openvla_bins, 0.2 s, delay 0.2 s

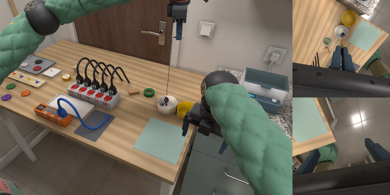R 177 134 616, -1 75 66, 84 36 -40, 110. L 125 -235 751, 7 72 69, -18 68 -71, 5. Camera 720, 0 -75 -66

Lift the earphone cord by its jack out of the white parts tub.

128 128 128 128 128 128 255 128 103 103 130 131 125 0
